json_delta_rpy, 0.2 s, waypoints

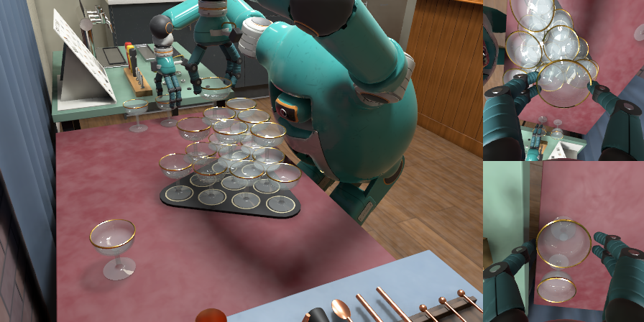R 318 -446 813, 1 1 -100, -7 100 1, 92, tips 0 -56 145, 12 54 147, -12 54 147. L 383 4 1005, 0 1 -100, 99 12 0, 72, tips 0 46 145, 12 -42 146, -12 -43 146. Base. Camera 803 760 1290, -48 -73 -49, -84 54 1

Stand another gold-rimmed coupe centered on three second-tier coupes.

{"right": {"position": {"x": 0.1, "y": 0.0, "z": 0.1}, "grip": 0.62, "thumb": {"thumb_x": 0.0, "thumb_y": 13.0, "thumb_z": 0.0}, "index": {"index_x": 0.0, "index_y": -8.0, "index_z": 0.0}, "middle": {"middle_x": 0.0, "middle_y": -8.0, "middle_z": 0.0}}, "left": {"position": {"x": 0.0, "y": 0.0, "z": -1.0}, "rotation": {"roll": 0.0, "pitch": 0.1, "yaw": 0.0}, "grip": 0.45, "thumb": {"thumb_x": 0.0, "thumb_y": -5.0, "thumb_z": 0.0}, "index": {"index_x": 0.0, "index_y": 4.0, "index_z": 0.0}, "middle": {"middle_x": 0.0, "middle_y": 4.0, "middle_z": 0.0}}}
